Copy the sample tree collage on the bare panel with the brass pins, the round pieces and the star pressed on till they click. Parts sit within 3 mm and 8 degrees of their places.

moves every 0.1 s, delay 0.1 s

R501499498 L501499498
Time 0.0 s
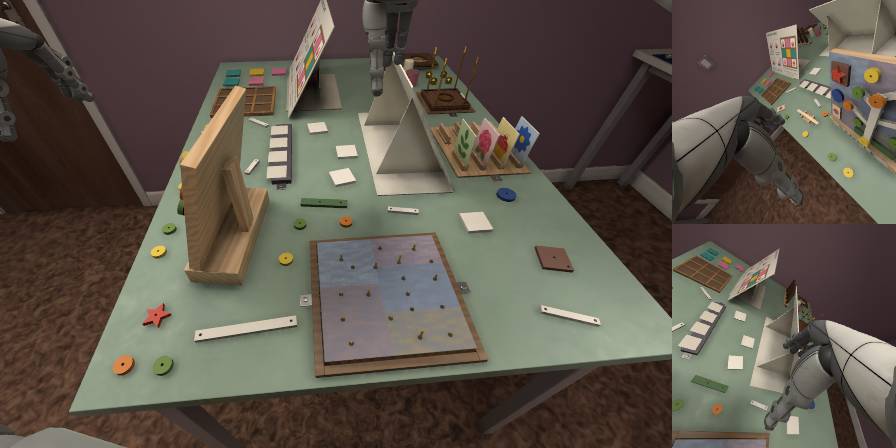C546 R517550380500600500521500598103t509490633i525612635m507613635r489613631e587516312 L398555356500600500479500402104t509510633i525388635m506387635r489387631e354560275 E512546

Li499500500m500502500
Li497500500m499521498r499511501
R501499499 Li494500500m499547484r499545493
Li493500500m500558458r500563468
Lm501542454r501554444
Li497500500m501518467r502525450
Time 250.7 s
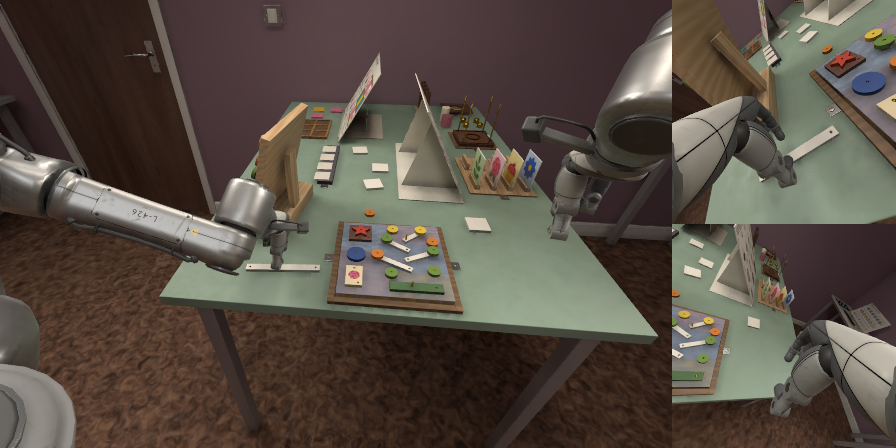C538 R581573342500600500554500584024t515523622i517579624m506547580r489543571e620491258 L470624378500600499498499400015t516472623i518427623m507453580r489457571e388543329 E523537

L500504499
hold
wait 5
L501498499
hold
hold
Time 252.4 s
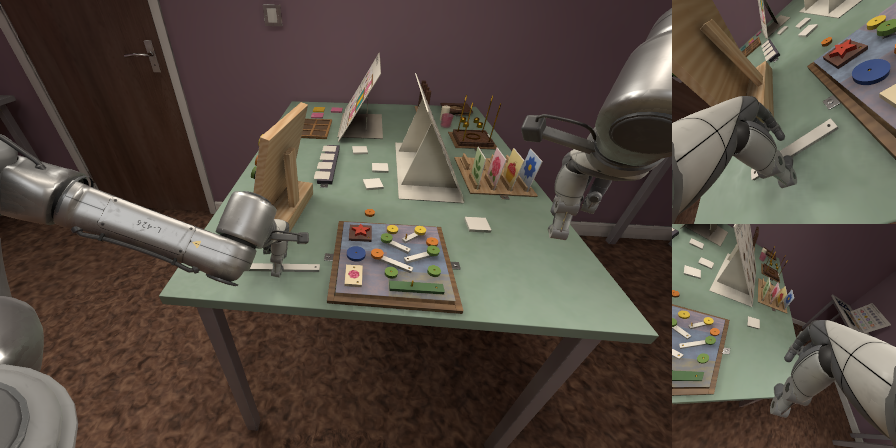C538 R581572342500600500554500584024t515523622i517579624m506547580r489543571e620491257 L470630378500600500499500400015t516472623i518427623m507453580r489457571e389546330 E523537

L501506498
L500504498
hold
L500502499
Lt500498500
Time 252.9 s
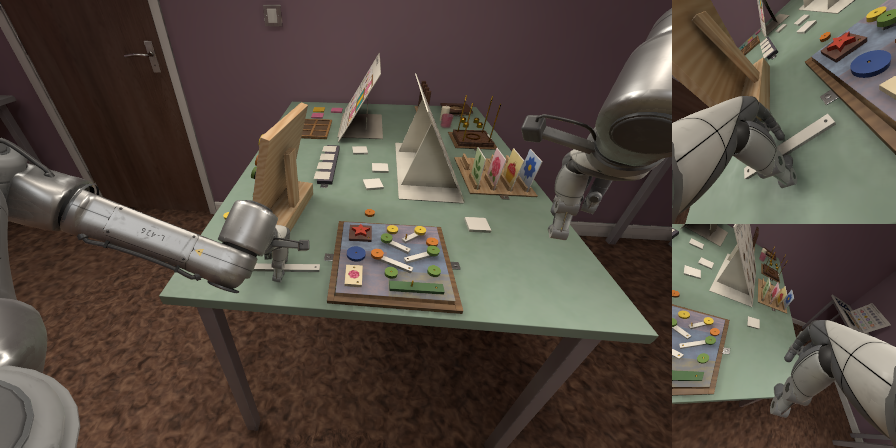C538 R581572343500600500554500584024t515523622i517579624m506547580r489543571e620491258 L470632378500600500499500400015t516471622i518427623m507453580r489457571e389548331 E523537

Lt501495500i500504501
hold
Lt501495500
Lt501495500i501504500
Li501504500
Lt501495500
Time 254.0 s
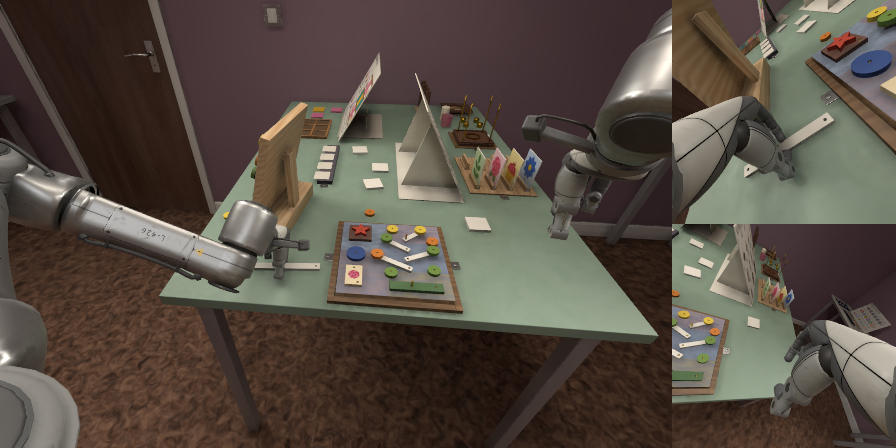C538 R581572342500600500554500584024t515523622i517579624m506547580r489543571e620491258 L470632378500600501499501400004t518462622i518432622m507453577r489457569e389548331 E523537

Lm500500497r500500497
Lt500497499m500500497r500500497
Lt500497499m500500497r500500497
L500500498t500497499m500500497r500499497
L501494498499501501500
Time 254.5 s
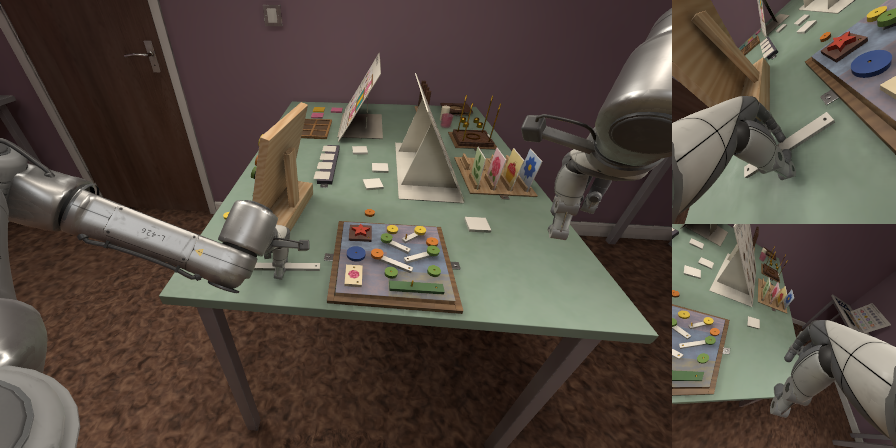C538 R581572342500600500554500584024t515523622i517579624m506547580r489543571e620491258 L470632378500600500499500400004t518462622i518432623m507453572r489456564e389548331 E523537

L503485498499502501500t500497499m500499497r500499498
L509474499500506500500
L515468499500510500500t500496499i501504499r500499499
L522471499500514500500e506485503
L527478499500518500500e510488506
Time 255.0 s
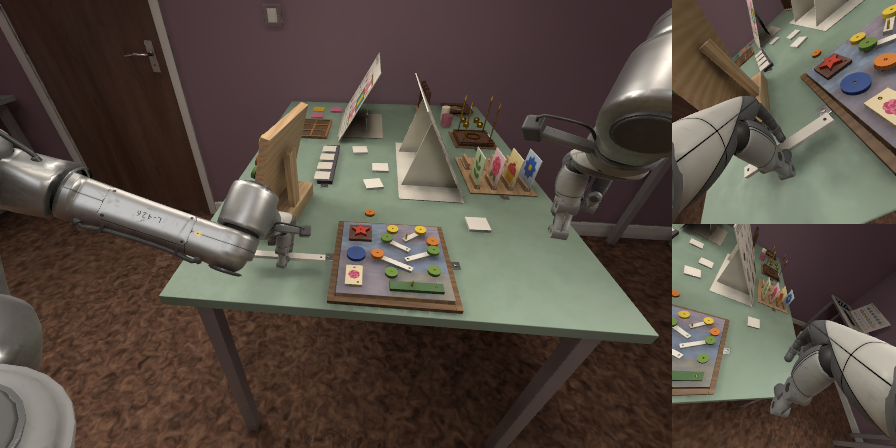C538 R581572342500600500554500584024t515523622i517579624m506547580r489543571e620491258 L476621378500600500485500401004t518462622i518432623m507452570r489455562e390542330 E523537

L529486499500519500500
L529490499500519500500
L529493499500520499500
L530494499500520499500
L530495499500519499500
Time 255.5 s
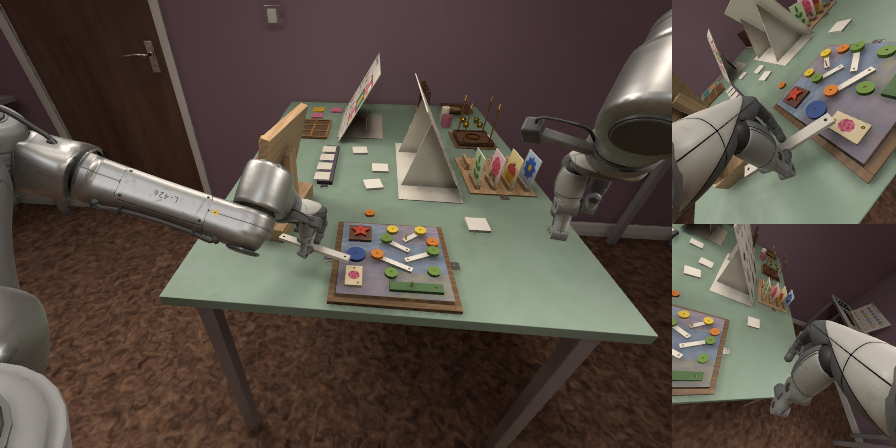C538 R581573342500600500554500584024t515523622i517579624m506547580r489543571e620491257 L491616378499600500452499412004t518462622i519432623m507452570r489455562e395540334 E523537

L529496499500519500500
L529498499501519500500e517496511
L529499499501520499500
L529498499500520499500
L529498499500519500500
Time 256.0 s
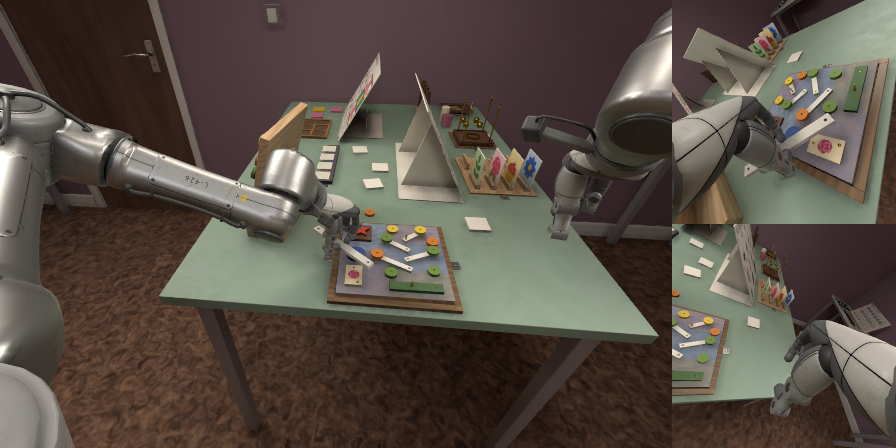C538 R581572342500600500554500584024t515523622i517579624m506547580r489543571e620491257 L508615378500600500422500438004t518462622i519432623m507452570r489454562e404538340 E523537

L529499499500519500500
L530499499500519499500
L531498499500519499500
L532498499500519500500
L534499499500519500500
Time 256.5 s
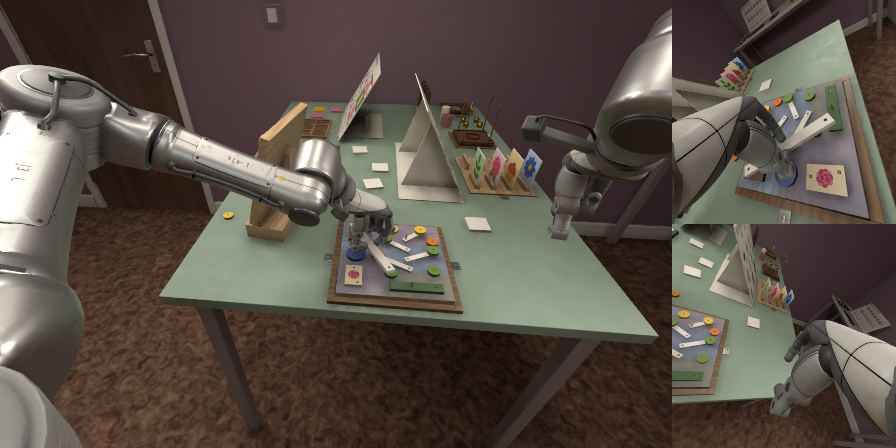C538 R581572342501600500554500584024t515523622i517579624m506547580r489543571e620491257 L522616378500600500406500465004t518462622i519432623m507452570r489454562e419534346 E523537

L535499499501519500500e542492511
L533501499501520500500t499496499i500505498
L531501499501519500500
L523503498500516500500
L515504498500514500500
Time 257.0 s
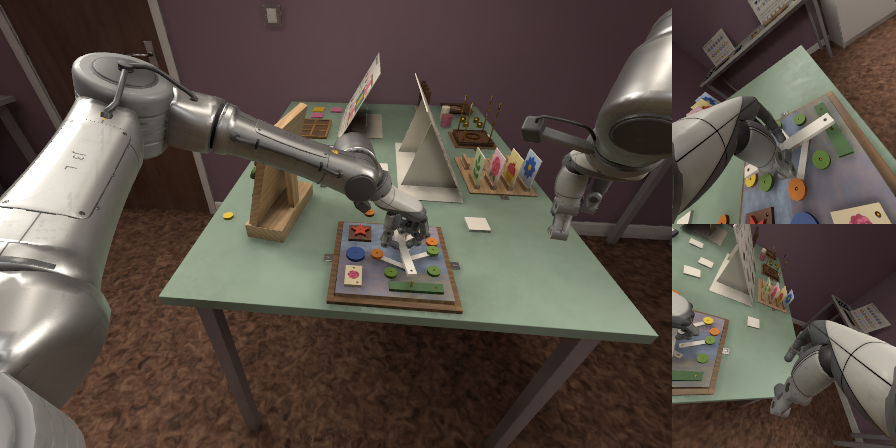C538 R581572342500600500554500584024t515523622i517579624m506547580r489543571e619491257 L538617378499600500400499497004t518463622i518432623m507452570r489454562e436535351 E523537

L507504499500510499500
L503503499500506499500
L500502499500503500500
Lt500496499
Lt500496499
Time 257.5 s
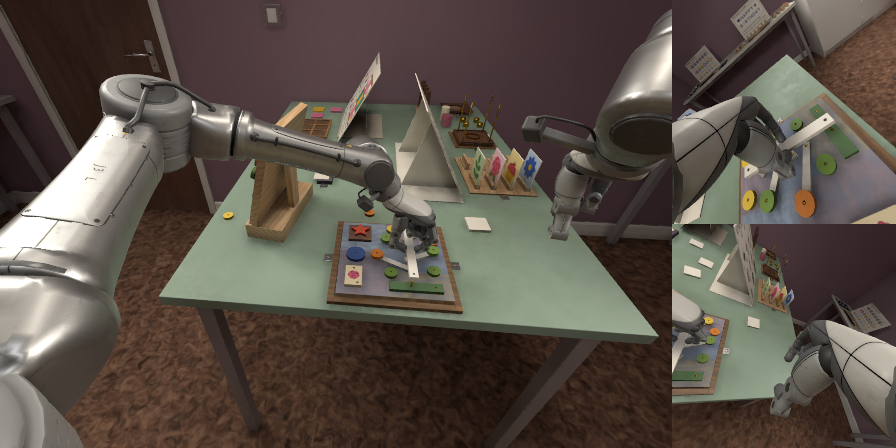C538 R581572342500600500554500584024t515523622i517579624m506547580r489543571e620491257 L540618378500600500400500508004t518463622i518432623m507452570r489454562e438539352 E523537

Lt500496499
Lt500496499
Lt499496499
Lt499496499
Lt499496499
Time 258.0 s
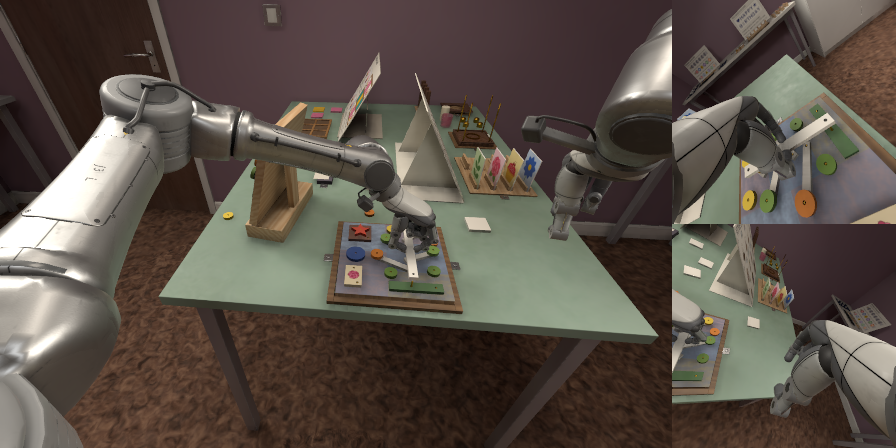C538 R581572342500600500554500584024t515523622i517579624m506547580r489543571e620491257 L540618378500600500400500508004t517463622i518433623m507452570r489454562e438539352 E523537

Lt500495498
Lt500495498
Lt500495498
Lt499495499
L499499499t499495499
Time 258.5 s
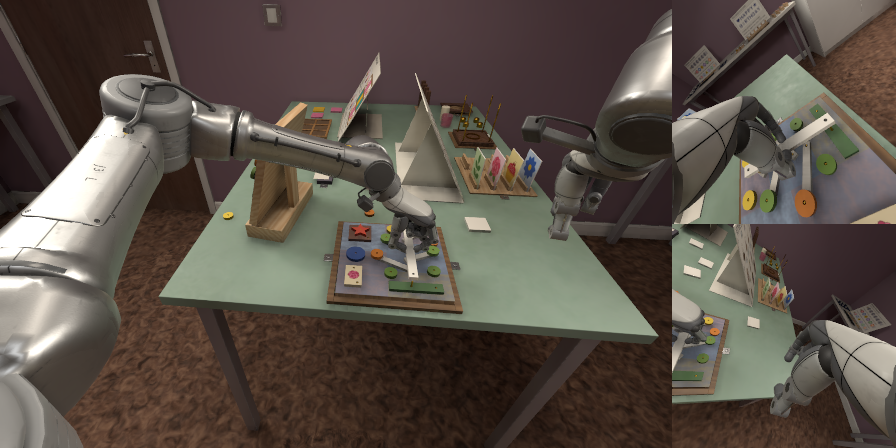C538 R581572342500600500554500584024t515523622i517579624m506547580r489543571e620491257 L540618378500600500400500508004t517463622i518433623m507452570r489454562e438539352 E523537

L498500499t499495499
Lt499495498
Lt499495498
Lt499495498
Lt499495499
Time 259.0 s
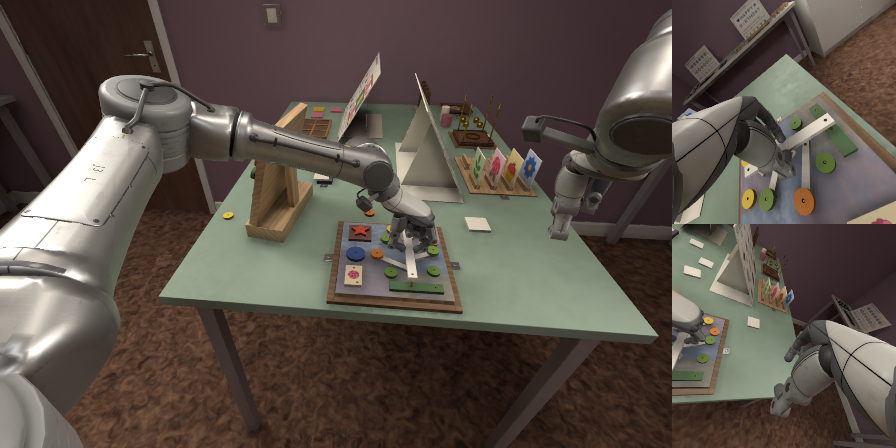C538 R581572342500600500554500584024t515523622i517579624m506547580r489543571e620491257 L540619378500600500400500508004t518463622i518433623m507452570r489454562e438539352 E523537

L500500498t499495499
L501503497t499495499
L501504497t499495498i501505498
L500504498t499495498
L500503499t499495498
